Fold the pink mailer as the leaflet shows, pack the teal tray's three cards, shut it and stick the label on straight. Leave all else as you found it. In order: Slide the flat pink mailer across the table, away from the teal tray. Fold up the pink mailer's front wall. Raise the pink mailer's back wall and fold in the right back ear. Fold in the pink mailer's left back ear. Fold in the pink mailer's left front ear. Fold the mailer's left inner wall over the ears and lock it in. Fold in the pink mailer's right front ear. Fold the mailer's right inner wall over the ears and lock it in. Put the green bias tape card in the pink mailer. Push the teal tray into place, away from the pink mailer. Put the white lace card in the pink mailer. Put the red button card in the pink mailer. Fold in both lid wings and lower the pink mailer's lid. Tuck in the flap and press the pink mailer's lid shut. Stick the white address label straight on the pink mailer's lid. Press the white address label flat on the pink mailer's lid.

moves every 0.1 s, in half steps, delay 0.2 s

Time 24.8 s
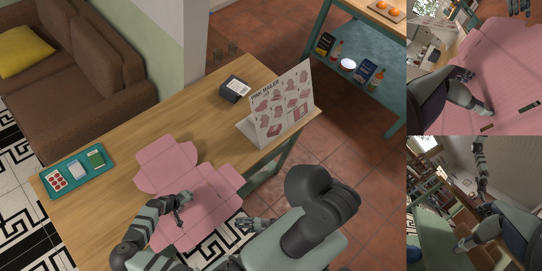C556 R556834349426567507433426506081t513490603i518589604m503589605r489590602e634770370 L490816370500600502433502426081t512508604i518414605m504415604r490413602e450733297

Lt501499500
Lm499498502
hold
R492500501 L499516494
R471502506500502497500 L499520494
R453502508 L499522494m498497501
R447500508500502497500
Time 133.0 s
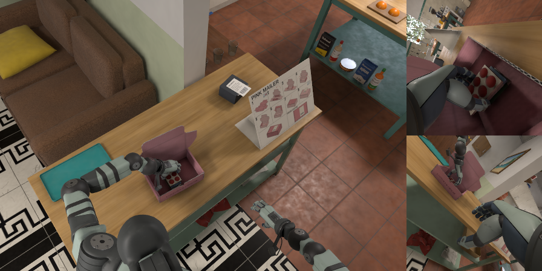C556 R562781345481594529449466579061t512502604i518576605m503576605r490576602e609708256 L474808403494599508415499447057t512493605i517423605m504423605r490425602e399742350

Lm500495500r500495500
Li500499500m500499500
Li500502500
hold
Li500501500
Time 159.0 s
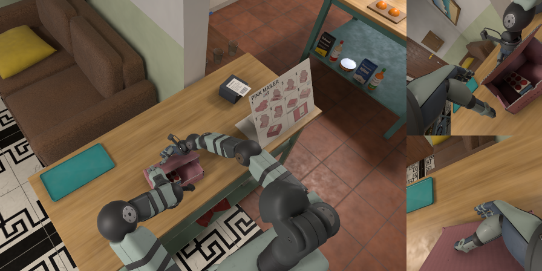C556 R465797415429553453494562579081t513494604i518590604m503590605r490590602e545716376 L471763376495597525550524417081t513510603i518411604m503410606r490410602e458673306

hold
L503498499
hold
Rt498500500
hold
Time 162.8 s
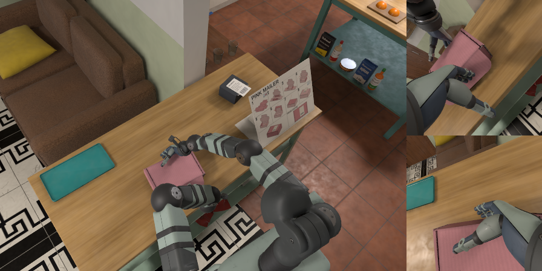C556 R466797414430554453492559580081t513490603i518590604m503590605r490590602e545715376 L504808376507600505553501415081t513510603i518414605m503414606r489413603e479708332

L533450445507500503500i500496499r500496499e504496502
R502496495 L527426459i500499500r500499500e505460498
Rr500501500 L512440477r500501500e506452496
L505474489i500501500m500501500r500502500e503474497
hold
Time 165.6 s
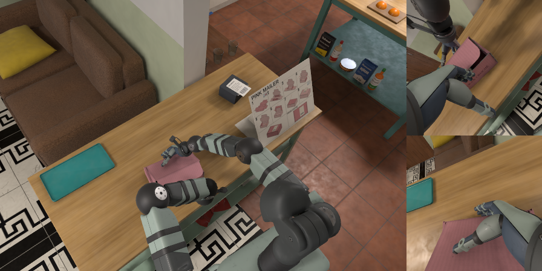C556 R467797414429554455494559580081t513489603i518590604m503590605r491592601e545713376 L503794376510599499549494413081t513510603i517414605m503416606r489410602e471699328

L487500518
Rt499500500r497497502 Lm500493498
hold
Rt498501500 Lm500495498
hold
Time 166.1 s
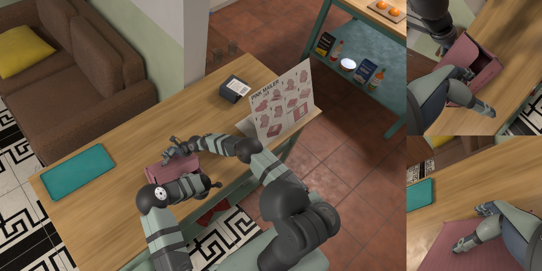C556 R467797414429554455494559580081t514489603i518590604m503590605r490590602e545712377 L499796382509600501549496413081t513510603i517414605m503410606r489410602e470701328

R501502492500502500500t497501500 L496500498502500501500
R505504489508500501500t497502500r499497500 L488506497510502507500m500497499
R508506486515496500500 L482514496521504512500e490520498
R507508484520492500500t495503500r500499500 L486516496527504514500
R506510483522490501500t493502500 L493516497527500514500
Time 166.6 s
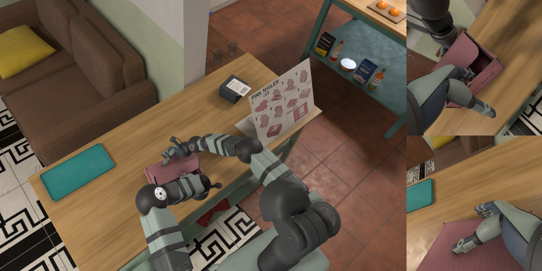C556 R467797414428554457494557582081t515488603i518590604m503590605r488589603e545711376 L498797382508600503548499413081t513510603i517414605m504409605r489410602e470702328

R503510484523490502500t492502500 L499516497527500514500
R505510485523490502500t491502500r500499500 L502516496525500513500
R504512486523490504500r501500500 L502510495521500512500
R502512486521488503500t490502500 L503504493516500509500
R501514487523488504500t489503500 L507496490507500503500
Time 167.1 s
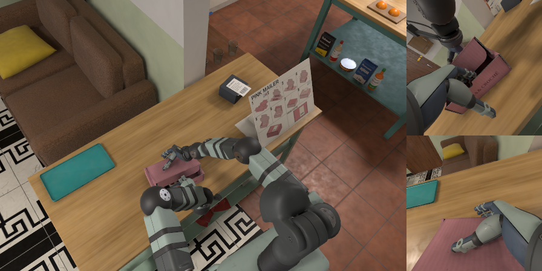C556 R468798412430561462486541590081t517490603i518590604m503590605r489589602e542709374 L496802382496597525546524414081t513510603i517414605m503410605r489410602e473709330

R500514489523488504500 L508488486498500499500
R497516492524488504500t489503499 L510478478492500494500
R496518494524488504500t490502499r499500500 L514472469490500493500
R497516497522490505500 L521464463489500495500m500501500
R499514497519490506500t495503499 L522458461491500496500m500503501
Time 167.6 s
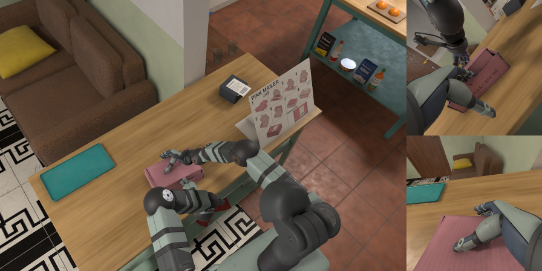C556 R467801410432565467476522594081t512492603i518590604m503590605r490590602e540711373 L498800379495596529545528415081t513510603i517414605m503407604r489410602e473711330

R499512497517490506500 L516472474m500504501
R499512497515492505500t496504500r501500500 L507488490
R499512497t496504500
R502512496504498500500t497505500
Rt494505500
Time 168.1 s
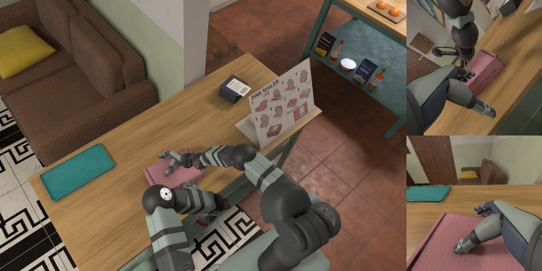C556 R466803411431566471467506594081t513490602i518590604m503590605r489590602e540716372 L502793372498597523546521414081t513510603i517414605m503410605r489410602e473706330

Rt494505500 L499500497
Rt496505501
Rt495505501
hold
R498508495
hold
Li500499500m500501500r500502500
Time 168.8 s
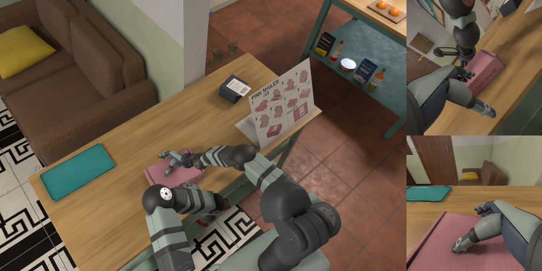C556 R466803411431567471466505594081t516489602i518590604m503590605r490590602e540716372 L502793372498597523546521414081t513510603i517414605m503410605r489410602e473706330

R500492500 L484492497502486486500t499497501i500502500m500505500r500505500
R501468512 L460482497505470465500t499493501i500506500m500508500r500508500
R518442528 L444476499506460452500t500490501i500509500m500510500r500510500
R543428537t501502502i500497501m500499500r500499500 L440476497508456449500t500489500i500510499m500511500r500511500e399500437
R564434524509492495500t502505502i500491501m500496500r500496500 L443478496510456449500t500489500i500510500m500511500r500511500
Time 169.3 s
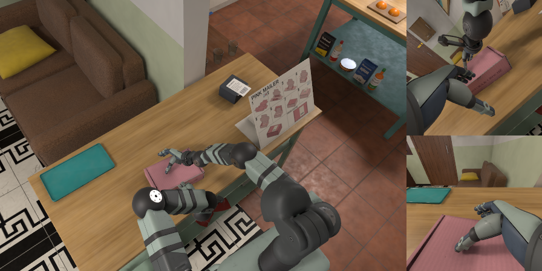C556 R467799413431567472466505594081t511493603i518590604m503590605r490590602e540714372 L497791373510596525561514422075t513506605i517419606m503416605r489417602e467705327

R567448497518480488500i500491501m500495500r500495500 L446480498509458451500t500490500i500511500m500511500r500511500
R566458479524472485500i500493500m500495500r500495500 L445482500509456451500t500489500i500511500m500511500r500511500
R563462476524470485500t500503500i500494500m500495500r500495500 L444484499508456449500t500489500i500505500m500511500r500507500
R563464476523470484500t500503500i500493500m500495500r500495500e498458484 L442488498508458449500t500495500i500505500m500505500r500505500
R563464476523470482500t500504500i500493500m500495500r500495500 L441490500510458449500t500497500i500503500m500504500r500504500
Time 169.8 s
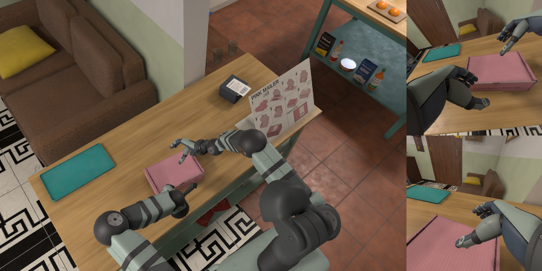C556 R483785415442576472453496588071t513498605i518580605m503585605r490584602e544696373 L482785373539582543586484452043t513489605i517435605m503433605r489433602e444705309

R566466475525468483500t500504500i500494500m500495500r500495500 L443492501509456451500t500497500
R566468475524470485500t500504500i500494500m500495500r500495500 L445494501509456451500t500493499i500504500m500503500
R568470476524470485500t500504500i500494500m500495500r499495500e515462491 L446496504507458450500t500500499i501500500m499500500r500500501
R568470476523470482500t500504500i500494500m500495500r499495500e525458494 L446496504507458450500t500499500m499500500r500500501
R568472476523470482500t500504500i500495500m500495500r500495500 L447496505509456451500i500499500m500499500
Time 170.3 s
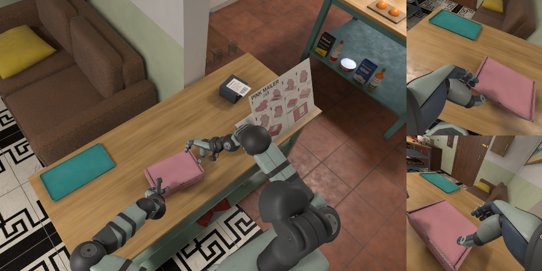C556 R500777409461589478430487570057t513504605i518570605m504577605r490576602e544684368 L467782375550556566582445484030t513482604i517440605m503439605r489438602e432710290

R569474474525470483500t500504500i500495500m500495500r500495500 L447500505509456451500m501500500r500501499
R570476472525470483500t500504500i500495500m500495500r500495500 L446500504510456449500
R570478472525470483500t500504500i500496500m500495500r500495500 L448502503509458451500
R571480473523470482500t500504500i500496500m500495500r500495500 L449500506509458451500
R571480475523470484500t500504500i500496500m500495500r500495500 L450500508507458450500
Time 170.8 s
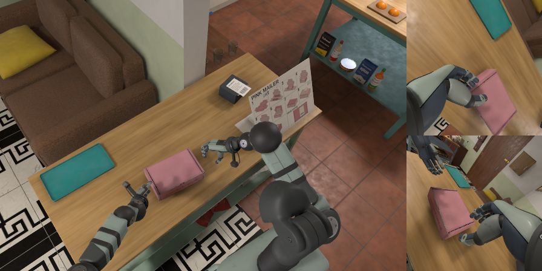C556 R519770402481598491412487545044t513509605i518562605m504570605r489569602e549674364 L451781377539528588550414506031t513482605i518439605m504438605r489439602e428716278

R550486481516478488500t500504500i500496500m500495500r500495500 L448502508508456449500e499528482
R524494491t500505500i500496500m500495500r500495500 L451502507509456451500
Rt500505500i500496500m500495500r500495500 L463502503507470466500
R502500501500500500500t500505500i500496500m500495500r500495500 L486498502502488486500
Rt500505500i500496500m500495500r500495500
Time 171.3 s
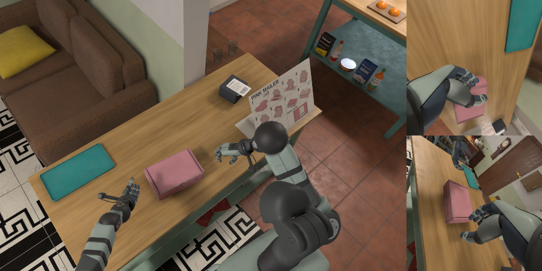C556 R531767398492600502404492527031t513515605i518556605m504562605r489561602e551668361 L437781379510510599504401509031t513482605i518439605m504439605r489439602e427722272

Rt500505500i500496500m500495500r500495500
Rt500505500i500496500m500495500r500495500
Rt500505500i500496500m500495500r500495500
Rt500505500i500496500m500495500r500495500 L503500499
R504502502t500506500i500496500m500495500r500495500 L504500502
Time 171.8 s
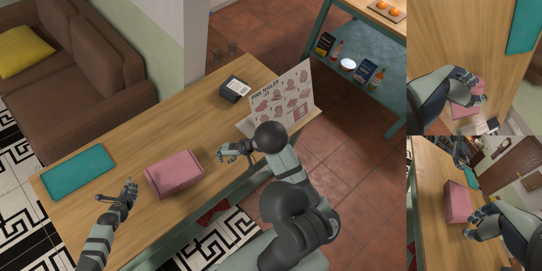C556 R531767398492600502404492527018t513522605i518550605m504554605r489554602e551668361 L436781380508509599500400509031t513482605i518439605m504439605r489439602e427723272

Rt500506500i500495500m500495500r500495500
R504500502t500506500i500495500m500495500r500495500
Rt500506500i500496500m500495500r500495500
Rt500506500m500495500r500495500
Rt500506500m500495500 B501499500
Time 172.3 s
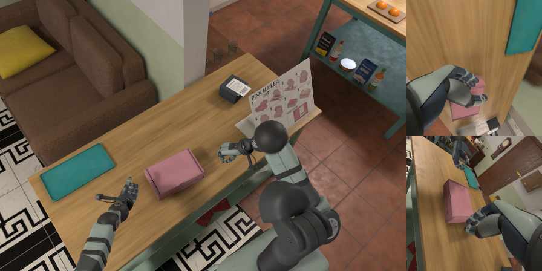C556 R531767399492600502404492527003t513530605i518544606m504547605r489546602e551668361 L436782380509509599501400509031t513482605i518439605m504439605r489439602e427723272

Rt501512495i499492497m500497498 B504495496
Rt503525487i498485493m500493496 B509487489
Rt503522490i498487494m500494497 B516478480
Rt503519491 B523470472
Rt502508497i498495498m500498499 B528463465
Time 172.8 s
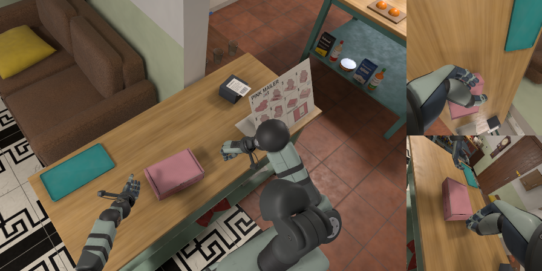C556 R535767402492600503405492529000t512539603i518542605m503542604r489542602e553668364 L439781385511509599500400509031t513482605i518439605m504439605r489439602e428723277

Rt500494502i497504501m500501500 B532456459
Rt499493502i498503501 B535451455
Rt500496501i499500500m501500500 B538448451
B540445448
Rt500496500i501500500 B540444448
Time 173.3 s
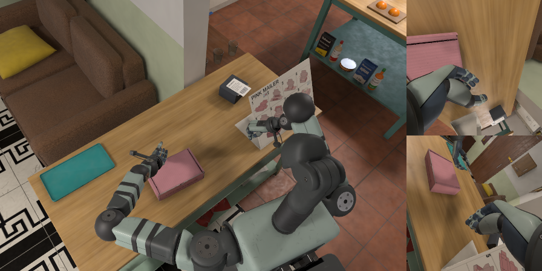C556 R565768430493600503410492542000t512543602i519541605m503542604r489542602e575669387 L468782427525509596502400509031t513482605i518439605m504439605r489439602e439723317

Rt499496500 B540444449
Ri501501500 B539446450
Rm500500501 B536450453
Rt498496501i501502501 B533455457
Rm499501501 B529461463
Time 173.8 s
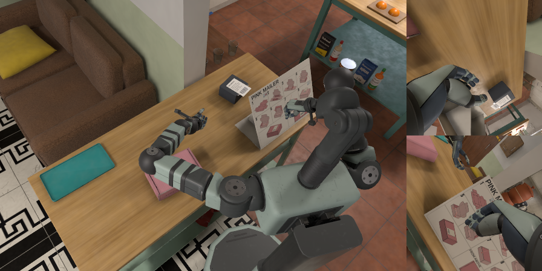C556 R609768458493600505419492558000t512542601i520540604m504541604r489542602e611668414 L513782474542509590504400509031t513482605i518439605m504439605r489439602e464723370

Ri501502501 B524468469
Rt497496500 B518475477
B512484485
B506493493
Ri501502501
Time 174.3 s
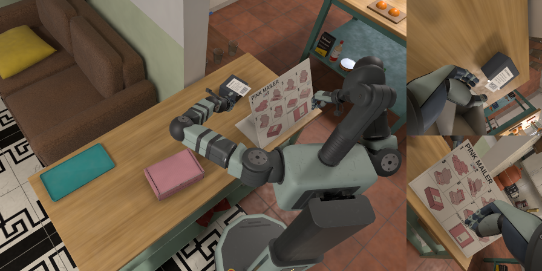C556 R639768471493600505427491567000t512541600i520540605m503541604r489542602e638668427 L546782497553510585505400508031t513482605i518439605m504439605r489439602e487723403

hold
hold
Rm500501501
hold
hold
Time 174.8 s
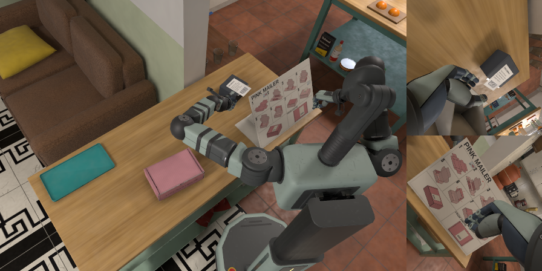C556 R639767470494600506427492568000t512540600i521542606m503540604r489542602e641668429 L546781498553509584504400508031t513482605i518439605m504439605r489439602e489723406

hold
hold
L523526513
Ri499500500 L548554529
L558564539
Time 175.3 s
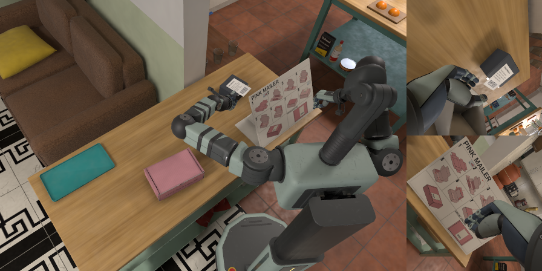C556 R640767471494600506427492568000t512539600i521542606m503540604r489542602e641668429 L547782499553509584505400508031t513482605i518439605m504439605r489439602e489723406

L553558543502500500500
Ri500499500 L545548546
Rt497498501 L534536542
Rm500501500 L519518525
hold
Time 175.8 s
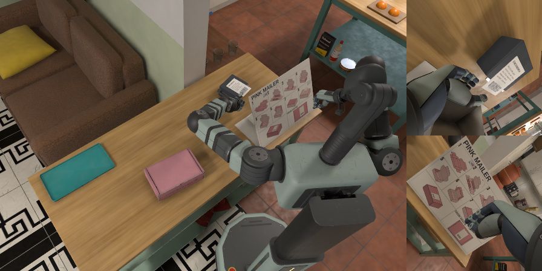C556 R640768471494600506427492568000t512539600i521542606m503540604r489542602e641668429 L559796509554509584504400507031t513482605i518439605m504439605r489439602e503732419

L500498498
L500498498
hold
Ri499499500 L504498504t500498500i500502500m500502500r500501500
L518502527i500501500m499500500r500503500
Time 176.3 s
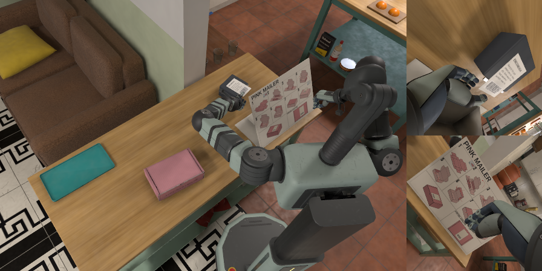C556 R640767471494600506427492568000t512540600i521542606m503540604r489542602e641668429 L562799513553508584505400507031t513482605i518439605m504439605r489439602e508734421

L529504550t500494499i500503500m500501500r500505500
L529506546t500498500m500502500r500501500
L522502531t500496500i500505500m500505500r500503500
L511500511r500503500
Lt500499500i500501500m499500500
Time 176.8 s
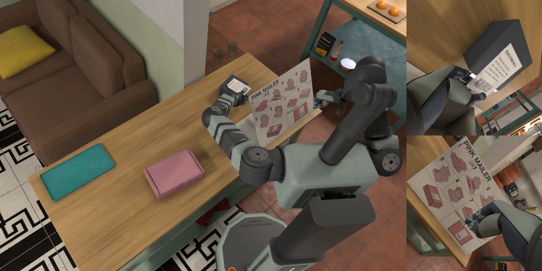C556 R640768471494600506427492568000t512539600i520542606m503540604r489542602e641668429 L567800522554508584505400507024t513478604i517442605m504440605r489442602e517736426

Lt500495499i500503500m500501500
Rt496498501 Lt499500500i500501500m500501500
Lt500497500i500505500m500505500r500503500
L500498498t500497501i500505500m500505500r500504500
Li500505500m500505500
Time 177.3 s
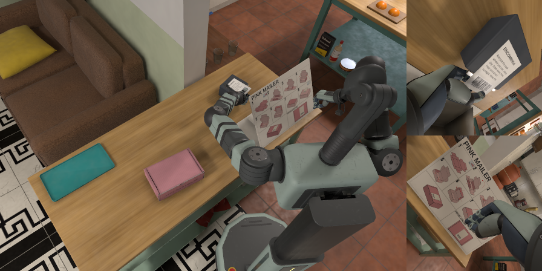C556 R640767471494600506427492568000t512539601i520542606m503540604r489542602e641668429 L567800523553508584505400507017t513475604i517446605m503444605r489446602e520736428

Rt497498500 Lt500496500i500506500m500505500r500504500
Rm500501501 Lt500494500i500506500m500505500r500504500
Lt500494500i500506500m500505500r500504500
Lt500495500i500505500m500505500r500504500
Lt500495500m500505500r500504500
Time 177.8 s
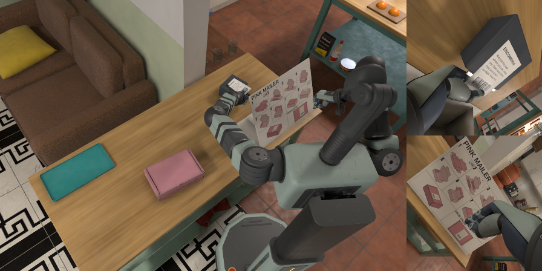C556 R640767471494600506427492568000t512539600i520542606m503540604r489542602e641668429 L567800523553508584505400507004t513469605i518454606m503452605r489452602e519736427

Lt500496499i500503499m500500499r500506500
Lt500492497i500505498m500500499r500506500
Rt496498500 Lt501488495i499507497m500501499
Ri501500500 Lt501487495
hold
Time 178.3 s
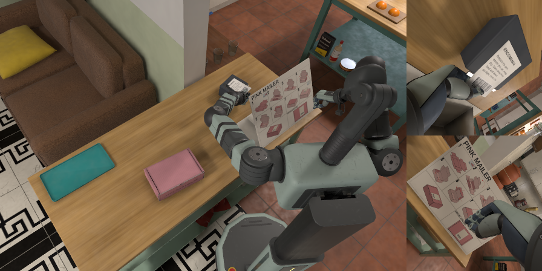C556 R640767471494600506427492568000t512539600i520542605m503540604r489542602e641668429 L567800523553508584505400507000t513466605i518458605m503455605r489459602e519736427

Lm501502499
hold
Lt502488495
Ri499500500
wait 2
L502488496
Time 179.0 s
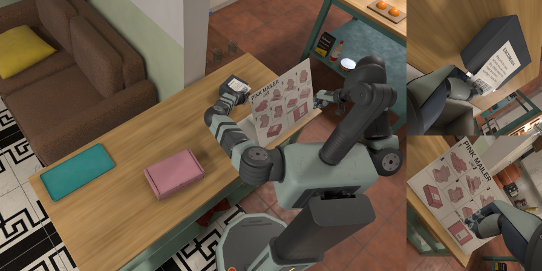C556 R640767471494600506427492568000t512539600i521542605m503540604r489542602e641668429 L567800523553508584505400507000t512466604i517458605m504456605r489460602e519736427

L502478496
L502474496
L500472498
L498466500
L496460502
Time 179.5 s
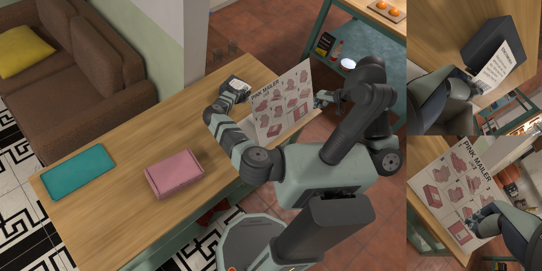C556 R640767471494600506427492568000t512539600i520542606m503540604r489542602e641668429 L568796522554508584505400507000t512466604i517459605m504456605r489460602e518734427

L496458502
L498460500
L500474498
Lt503488496i500503499m500502499
hold
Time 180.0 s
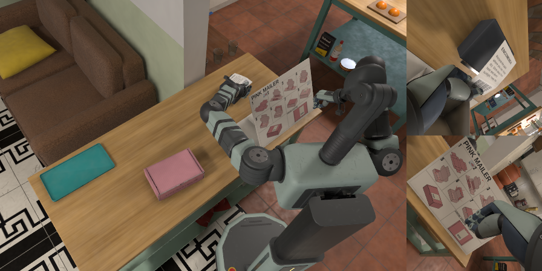C556 R640767471494600506427492568000t512539600i520542606m503540604r489542602e641668429 L567787523553508584505400507000t512466604i517459605m504456605r489460602e515728428

Rt496498501
hold
B497504503
B493512508
L498496494 B487521514
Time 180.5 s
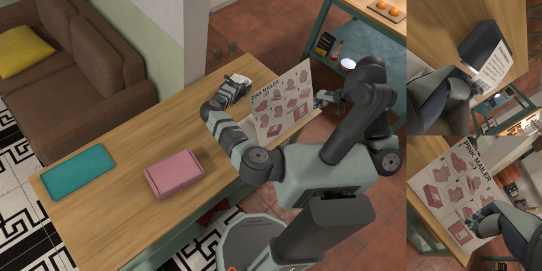C556 R640767471494600506427492568000t512539600i520542606m503540604r489542602e641668429 L567786523553508584505400507000t513466604i517458605m504455605r489460602e515728428

B481529520
Li500504498m500503498 B476536526
B472542531
B468547535
B465551538
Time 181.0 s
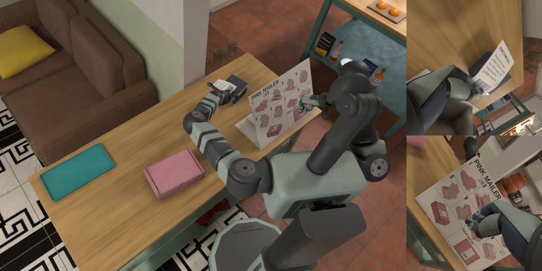C556 R619767463493600505423492563000t512539600i520542606m503540605r489542602e625668422 L542786510547508588504400507000t513466604i517458605m504456604r489460602e499728413

B463554540
B462556541
B461558542
B461558542
B462556541
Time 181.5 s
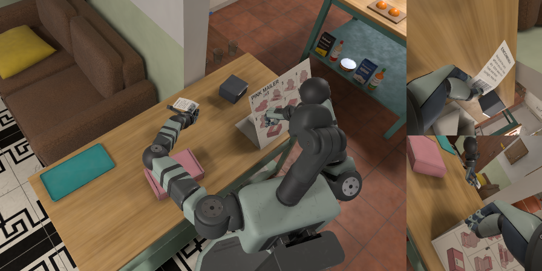C556 R576767441493600504414492551000t512539600i520542606m503540605r489542602e590668402 L493786477534508594503400508000t513466605i518458605m504456604r489460602e466728376

B464552539
B466549536
B470544532
B474538528
B479532523
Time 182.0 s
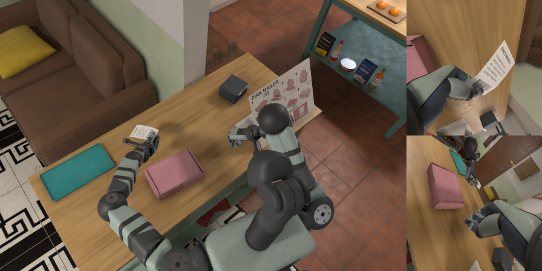C556 R537767413492600503408492538000t512539600i520542606m503540605r489542602e555668377 L450786437521508598502400508000t513466605i518458605m504456604r489460602e437728333

B485524517
Rt497498500 B491516511
B495507506
hold
hold
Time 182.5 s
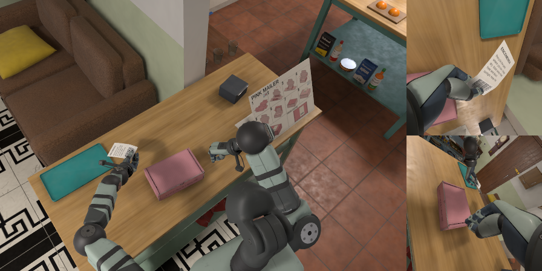C556 R520767399492600503405492532000t512539600i520542606m503540605r489542602e539669362 L432786416514508599501400508000t513466605i518458605m504456604r489460602e425728309

hold
hold
hold
hold
hold
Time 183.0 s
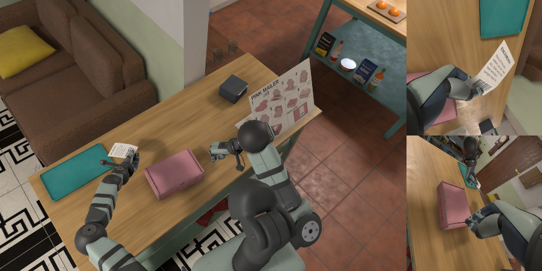C556 R521767399492600503405492532000t512539600i520542606m503540604r489542602e539668361 L433786416514509599501400508000t513466605i518458605m504456604r489460602e425728308

Ri499499499
hold
hold
R468518522500496500500 L535494488498514495500
R434536547500492500500t496498500 L566490479494528487500
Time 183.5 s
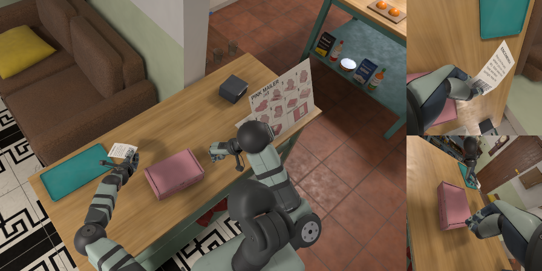C556 R521767399492600503405492532000t512538600i520541605m503540604r489542602e539668361 L432786416514508599501400508000t513466605i518458605m504456604r489460602e425728308

R419546559500488500500i501501500 L580490477491534484500
R421544559500488500500 L582492478491534484500
R421544559501490503500 L584490477493536484500
R421544559501490503500 L585490475493536484500
R422544558502490501500 L585488475493536484500
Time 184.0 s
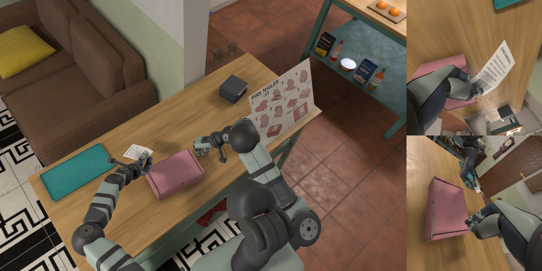C556 R504777413492600501403492523000t511538600i520540605m503540604r489542602e535679367 L450785411539511591493401515000t513466605i518458605m504456604r489460602e424726307

R430540554502490501500 L582490478492534486500
R456524535t496498500 L582490478493534484500
L581492480493534484500
R501496498 L577496479492532486500
L566500479494528489500
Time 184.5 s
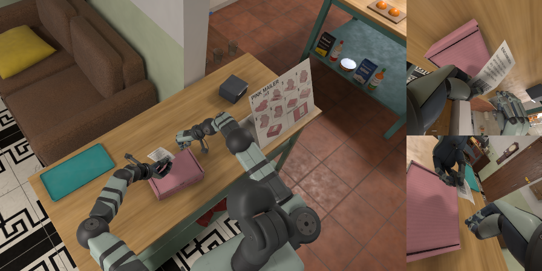C556 R487787426491600501402491516000t511538600i520540605m503540604r489542602e535699376 L473783405567509573485404525000t513466605i518458605m504456604r489460602e427724311

L542516486497518492500
L520528493498510495500
Ri501502501 L508522497
hold
R501498496
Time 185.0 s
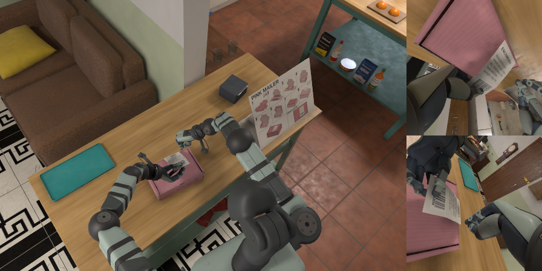C556 R487787425491600502402491516000t511538600i520540605m503540604r489542602e535699376 L485786402580506559484407532000t513466605i518458605m504456604r489460602e433726317

hold
hold
Ri499500500
Ri499499500 Lt504488496i500503499
R500498496 L499498497
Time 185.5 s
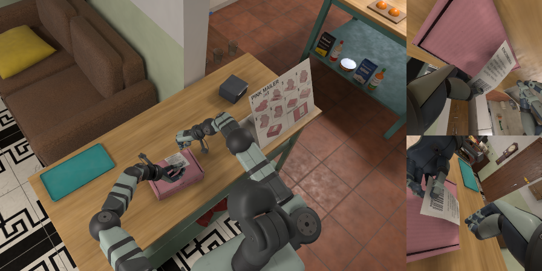C556 R487787425491600502402491516000t512538600i521542606m503540604r489542602e535699376 L486787401580506559484407532000t513466605i518458605m504456604r489460602e434727317

R500498496 L499498497
hold
hold
hold
R474514473 L504504495501500503500
